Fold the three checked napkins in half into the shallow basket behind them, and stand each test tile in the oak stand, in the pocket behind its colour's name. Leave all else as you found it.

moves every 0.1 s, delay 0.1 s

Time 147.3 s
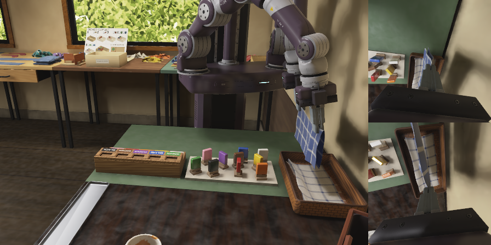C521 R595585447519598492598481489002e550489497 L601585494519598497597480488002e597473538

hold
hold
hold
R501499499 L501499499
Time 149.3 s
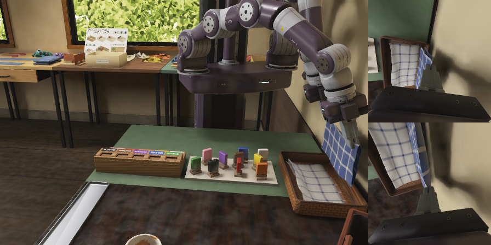C521 R611588429534593487593465492002e554506487 L618589476535594496593465489002e600481524

R503511497 L503511498
R502511498 L502511499
R501511500 L501511500
R501509501 L500509500
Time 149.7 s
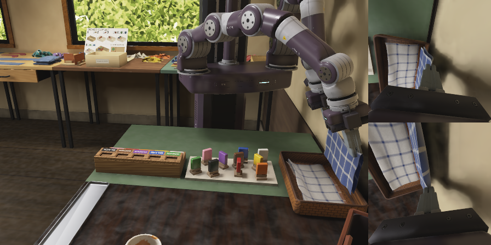C521 R613594427534593487593465492002e556512486 L620594475535594496593465489002e600485521

R500508501 L500508500
R499505500 L499506501
R499503500 L499503501
R499501501
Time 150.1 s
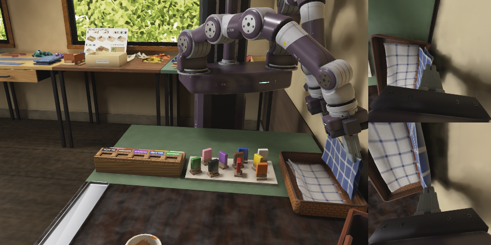C521 R613598427534593487593465492002e556514485 L620598475535594496593465489002e601487519

hold
hold
hold
hold
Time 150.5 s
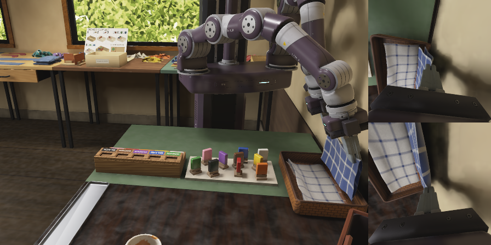C521 R613598427534593487593465492002e556514485 L620598475535594496593465489002e600488519

hold
hold
R498499501
hold
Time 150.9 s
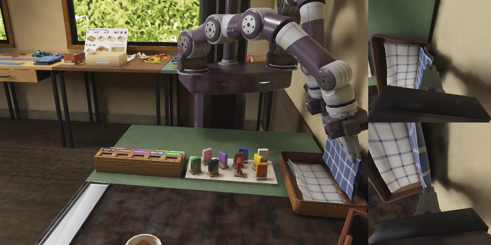C521 R613598427534593487593465492002e556515485 L620598475535594496593465489002e600488519

hold
hold
hold
hold
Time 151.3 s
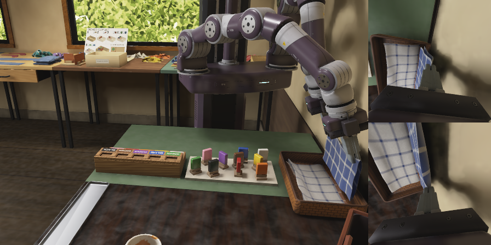C521 R613598427534593487593465492002e556514485 L620598475535594496593465489002e600488519

hold
hold
R499500501 L499501501
R499502501 L499503501
R498505501500500499500 L498505501
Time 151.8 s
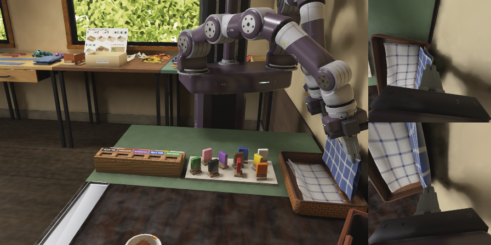C521 R613598427534593487593465492002e556514485 L620598475535594496593465489002e600488519

R497507501 L497507501
R496510501500500499500 L496510501500500499500
R494511501 L494511501
R492511502500499499500 L492511501499500499500
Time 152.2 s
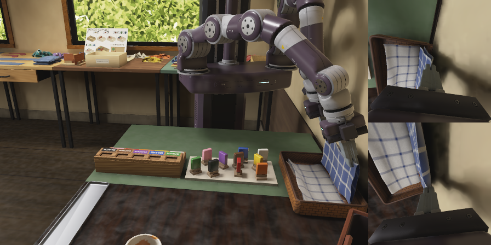C521 R612602427535593487593464492002e556516485 L619602475536593496593464489002e600490517

R491511502500500498500 L491511502499500499500
R490511502 L490511502499500499500
R489510502500500499500 L489511502
R489510502 L489510502500501499500
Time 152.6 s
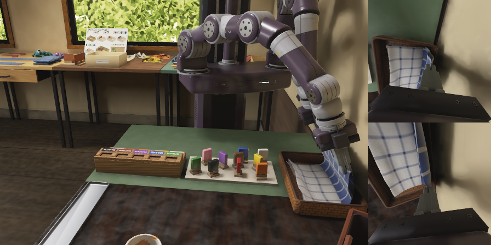C521 R608607428536592488592463492002e554517484 L615607475537593495592463489002e597494515

R489509502500500499500 L488510502500501498500
R488509502500500499500 L488510502
R488509502500500498500 L488510502499500499500
R488510502 L489509502
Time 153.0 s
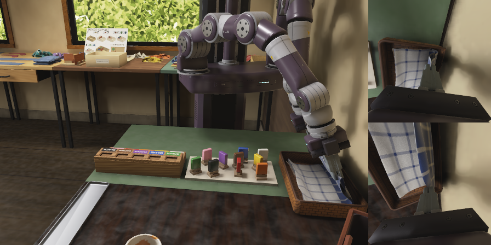C521 R604612428538592488592461492002e552517482 L610612476539592495591461488002e593499513

R488510502 L489509503500500499500
R488510503500500499500 L488509502
R488509502 L488510502500500499500
R488509502500499499500 L488510502499500499500
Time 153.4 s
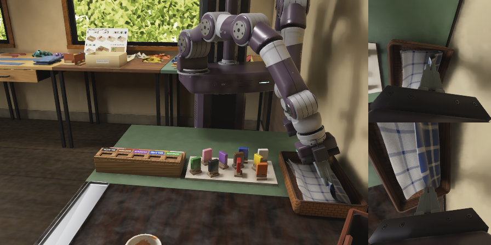C521 R599616429539591488591460492002e549518481 L606617476540591495591459489002e589503512

R488509502 L488509502
R488509502500500499500 L489508502
R489509502 L489509502500500499500
R490508503500500499500 L489508502
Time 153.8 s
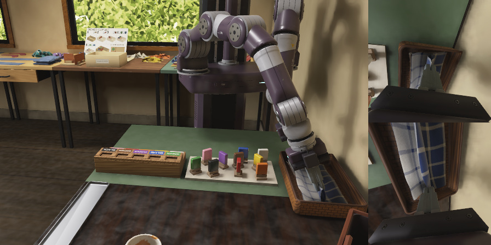C521 R594620429540591488591459492002e547520480 L601620477541591495590458489002e585507512

R490507502 L490507502
R491506502500500499500 L492506502
R493504502 L494505502499500499500
R496502501500500499500 L496503501
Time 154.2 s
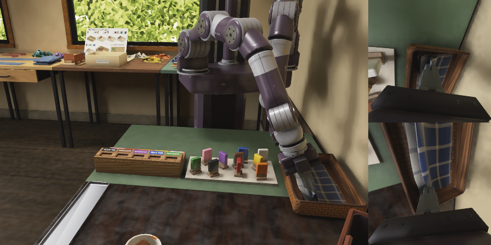C521 R589624430542590489590457492002e544521479 L596625477542590495590457489002e582510511

R497501501 L497501501
L498500501
hold
hold
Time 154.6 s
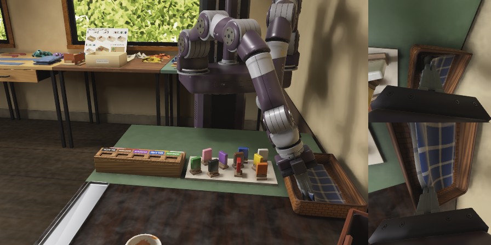C521 R588625430543590489590456492002e543522479 L595626478543590494589456489002e581511511

hold
hold
hold
R501499501
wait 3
R501499501500500500516 L501499501500500500516
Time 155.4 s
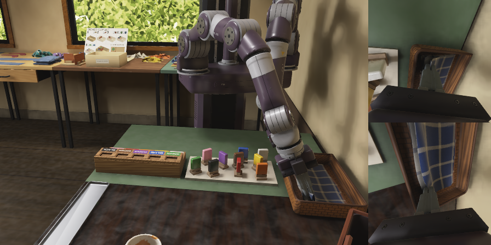C521 R588625430542590489590457492002e543522479 L595626478543590494589456489002e581511511

L502499501
R501499501
hold
R500498501 L500497501
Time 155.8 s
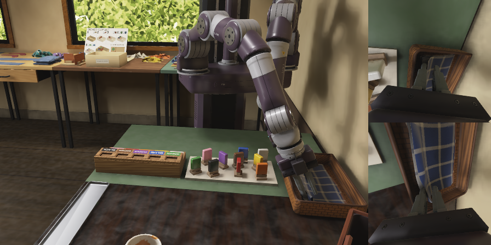C521 R589626430542590489590457492018e544522479 L595626478543590494589457489018e581511511

R500496501 L499493501
R499493501 L498488502500500501500
R498490501 L497483502500499502532
R497487502500502501500 L497479503500497504500
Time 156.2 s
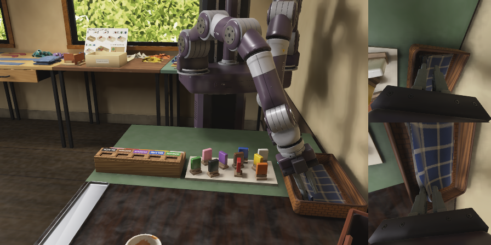C521 R589624430542590489590457492018e543521479 L595623478543590494590457489018e581509512

R496484502501505502512 L497477505500496505500
R496482503502506502500 L498476508500496506500
R495481503502506502500 L500477510501496507500
R493479505503507503500 L501478512501495507500
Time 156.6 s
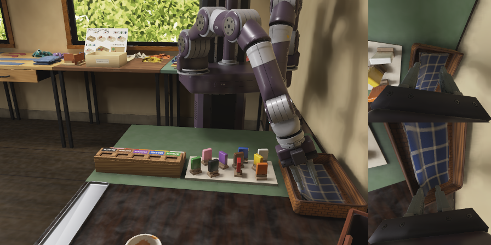C521 R587618430540591487590458486030e543514481 L594613479536593496593464494050e584499516

R491478507503508503500 L502479514501495507500
R489478509503508503500 L504481517500495508500
R487478511503508503500 L506484519500495508500
R485479513503509504500 L508487521501495508500
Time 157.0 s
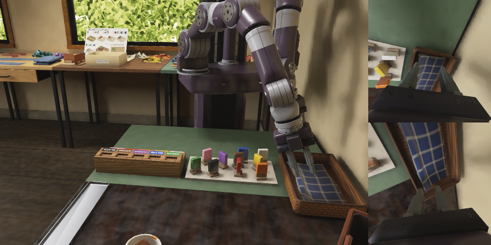C521 R583609433535593487589463475030e542504483 L594605485526597498597474500050e589489522

R482481515504509504500 L509490523501495508500
R480483517504509504500 L511493526501495508500
R477484520504510504500 L513495529501495507500
R474487523504510504500 L515497530500495507500
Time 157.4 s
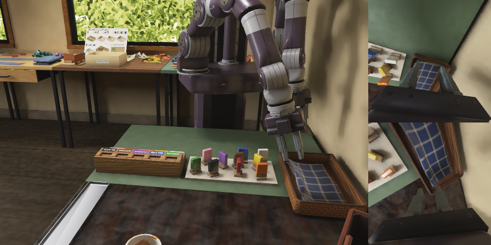C521 R576601439529595487587469461030e539494488 L598600494514599499599486507050e596482528

R472490525504509504500 L515499531500495507500
R470493526504509504500 L514500529500496506500
R469496528504510504500e494491507 L513501525501497505500e513493502
R467499529504510504500 L509501518501498503500
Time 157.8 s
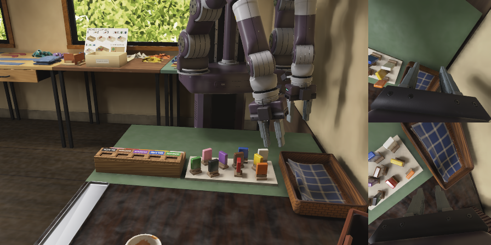C521 R564596449522597488581475448030e534485494 L605600507504600499599497514050e603477535

R465501530504509504500 L506501512500499502500
R464504532504509504500 L503501507
R464506532504510504500
R464508532504510504500
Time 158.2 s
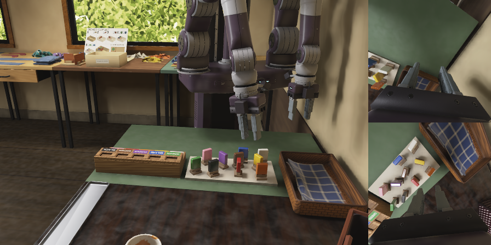C521 R550596461515598490574482435030e529479499 L608600512500600499599500516050e606476535

R464511532504509504500
R466513530503509505500
R468514529503509505500
R472515526504509504500
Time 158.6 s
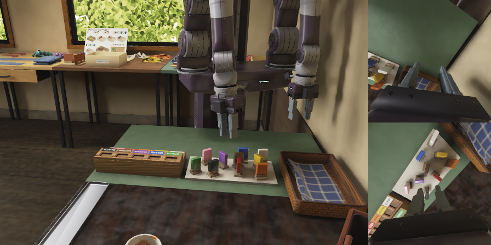C521 R537600473510599493566488426030e524478501 L608600512500600499599500516050e606476535

R475515523503508503500
R479515519503508503500
R484513515503507503500
R489512511502505503500
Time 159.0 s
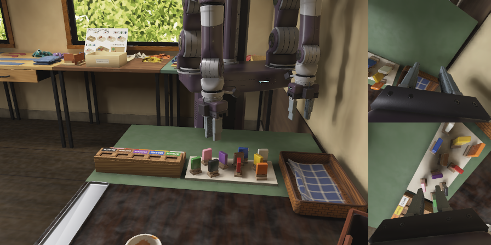C521 R525607483504600497555496417030e520481500 L608600512500600499599500516050e606476535

R493509508501504502500
R495506506501503502500 L500499501
R497503503
R499502501500501500500
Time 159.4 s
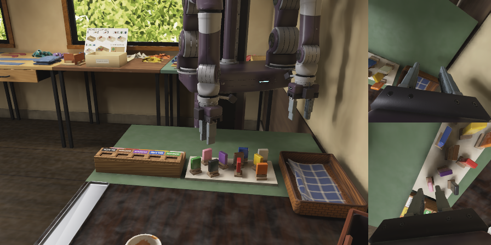C521 R521611487500600500549500413030e519484496 L608600512500600499599500516050e606476535

hold
hold
hold
hold
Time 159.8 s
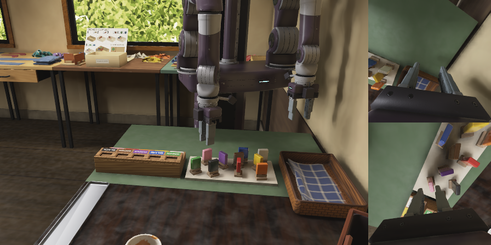C521 R521611487500600500549500413030e519485496 L608600512500600499599500516050e606476535

R500501500
R501504499
R501506498
R501508499
R501509499
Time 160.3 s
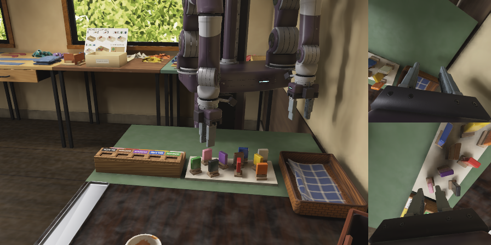C521 R521613486500600500549500413030e519487495 L608600512500600499599500516050e606476535

R500511500
R500512500
R500512500
R500511501
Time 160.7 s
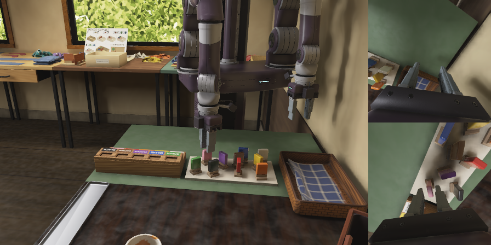C521 R521619486500600500549500413030e519492495 L608600512500600499599500516050e606476535

R500509501
R500505500
R500502500
hold
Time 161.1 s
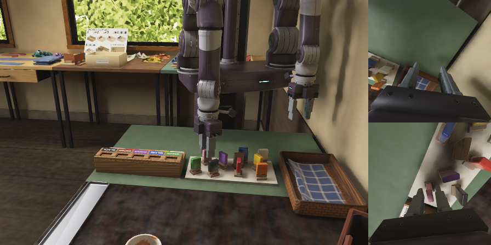C521 R521623486500600500549500413030e519496495 L608600512500600499599500516050e606476535

hold
hold
R500499500500499500496
hold
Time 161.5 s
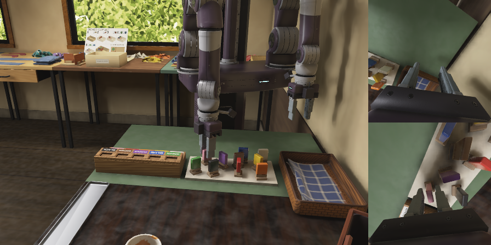C521 R521623486500600500549500413027e519496495 L608600512500600499599500516050e606476535

R500499501500500500496
hold
R500499501500500500496
hold
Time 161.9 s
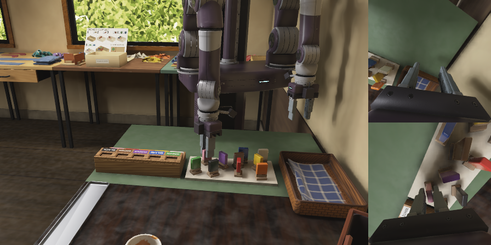C521 R521623486500600500549500413018e519496495 L608600512500600499599500516050e606476535

R500500501500500500496
hold
R500499501500500500496
hold
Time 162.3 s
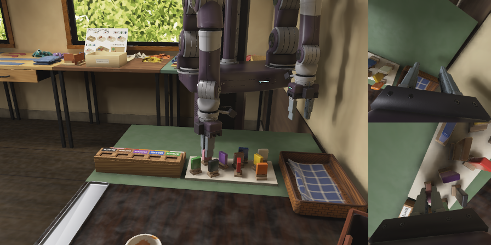C521 R521623486500600500549500413014e519496495 L608600512500600499599500516050e606476535

R500499501500500500497
hold
R500499501499500500497
R500499500499500500497
R500499500500500500497
R500499501500500500497
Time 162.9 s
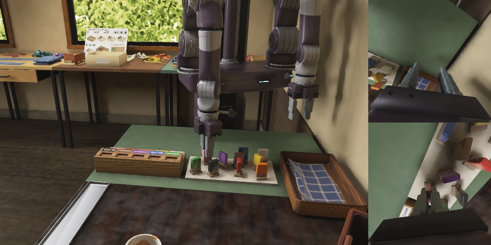C521 R521623486500600500549500413012e519496495 L608600512500600500599500516050e606476535

R500499500500500500497
R500499500500500500497
R500499501500500500497
R500497502500500500497
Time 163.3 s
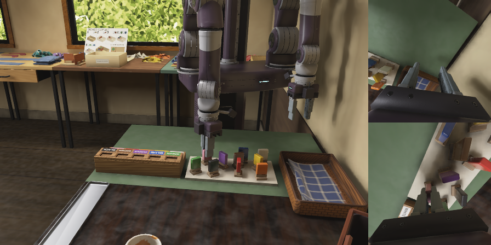C521 R521623485500600500549500413012e520496495 L608600512500600499599500516050e606476535

R500493501500500500497
R500486501500500500497
R499478500500500500497
R498470501500500500497
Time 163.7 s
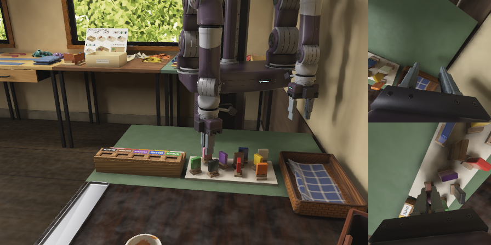C521 R521621485500600500549500413012e520493495 L608600512500600499599500516050e606476535

R497464501500501500497
R488465503500503500497
R475473505500505501497
R464483507500508501497
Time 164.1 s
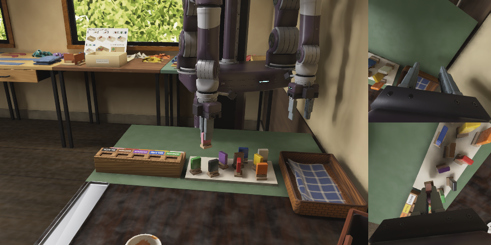C521 R519605486501600500547499412012e517479496 L608600512500600499599500516050e606476535

R458493508501510500497
R455499508500511500497
R454501510500511501497
R454501510500511501497
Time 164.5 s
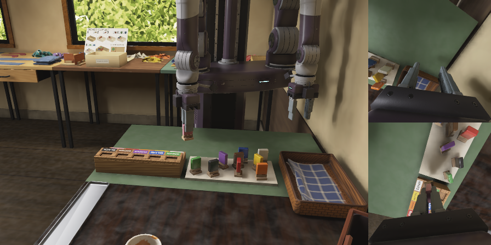C521 R502600488501600500535499406012e503474499 L608600512500600500599500516050e606476535

R455502509500512501497
R455502509500513501497
R455502510501513501505
R455503510501512501500e470505510
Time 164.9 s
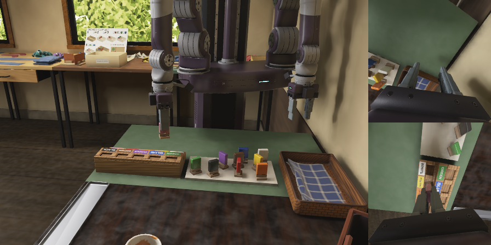C521 R482600490501600499518499402012e487474502 L608600512500600499599500516050e606476535

R454503509501512502500e473508514 Le500500498
R455502509500512502500e475507514
R455500508500511501500e475506513
R454501508500510501500e475508512
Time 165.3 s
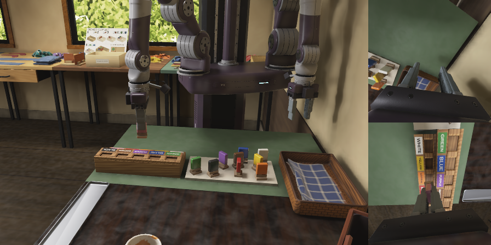C521 R463601494501600499500499400012e475476508 L608600512500600499599500516050e606476534

R455503508500509501500e476511510
R460509507501507501500e476515506
R468517506e476520501
R478522504500501501500e479522497
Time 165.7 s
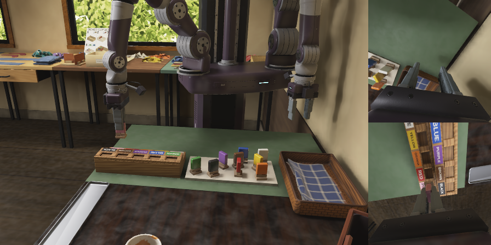C521 R444604496501600500487500401012e464481512 L608600512500600499599500516050e606476534

R488523502e484522496
R495519501
R499513501
R500507501
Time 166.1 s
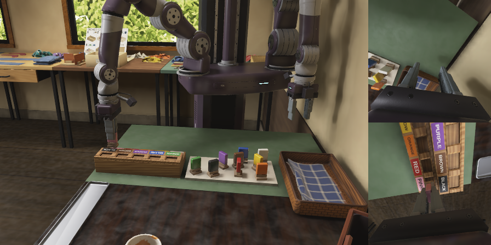C521 R438612497501600500486500401012e457490511 L608600512500600499599500516050e606476535

hold
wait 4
R501499500
hold
hold
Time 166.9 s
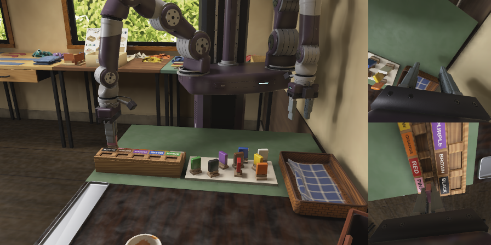C521 R438615497500600500486500401012e456491510 L608600512500600499599500516050e606476535

R501498501
hold
hold
R501499500500501500500
R502500500
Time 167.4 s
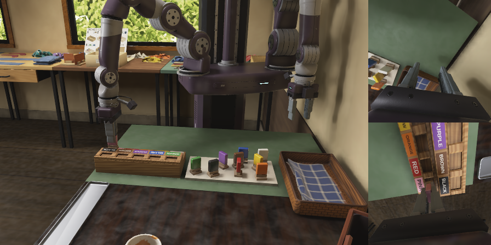C521 R438615497500600500486500401012e456491510 L608600512500600499599500516050e606476535

R502500500
R503501500
R502502500
R502504500500501501500
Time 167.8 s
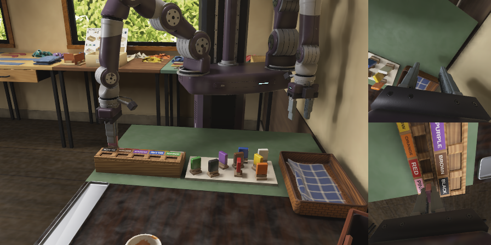C521 R439616497500600500486500401012e456492509 L608600512500600499599500516050e606476535

R501505500
R501505500500500500500
R501505501
R501505501
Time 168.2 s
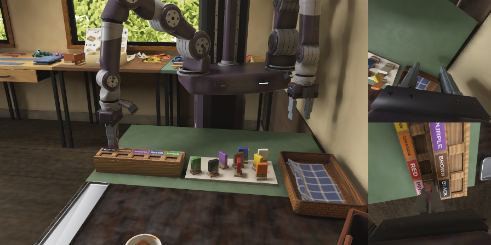C521 R439618497500600500485500401012e456494508 L608600512500600499599500516050e606476535

R501504500
R501502500
hold
hold
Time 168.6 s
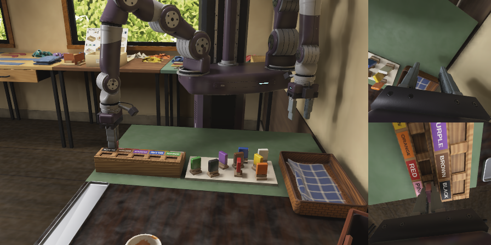C521 R439620497500600500485500401012e455495508 L608600512500600499599500516050e606476535

R501500501
R501501501
hold
hold
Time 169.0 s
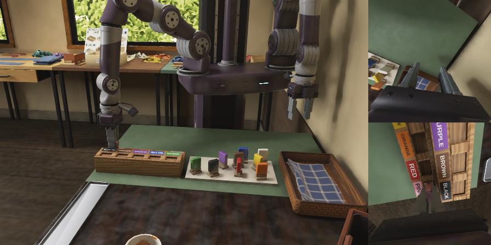C521 R439621497500600500485500401012e454496508 L608600512500600499599500516050e606476535

hold
R501500500
R501501500
R501501501
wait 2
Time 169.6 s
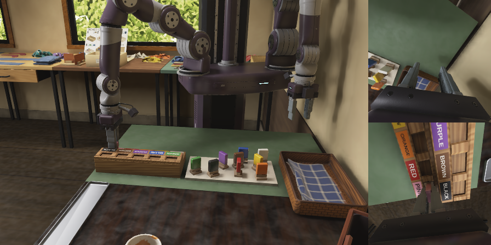C521 R439621497500600500485500401012e454496508 L608600512500600499599500516050e606476535

R501500501500500500510
hold
hold
hold
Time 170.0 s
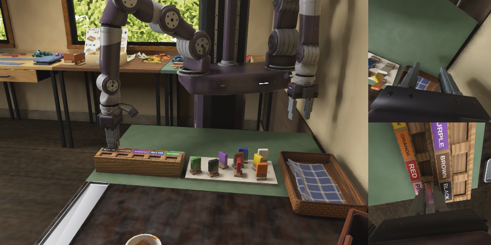C521 R439621497500600500485500401022e454497508 L608600512500600499599500516050e606476535

R501498500
hold
R501497501
R501493501
R501486501500500500506
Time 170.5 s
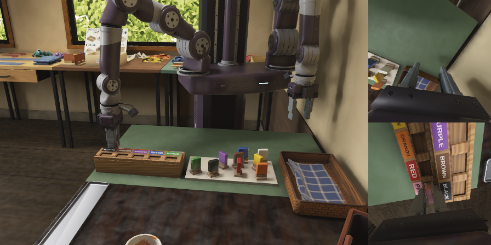C521 R439621497500600500485500401022e454496508 L608600512500600499599500516050e606476535

R501479500
R506474499
R513471496
R523476492500498500500
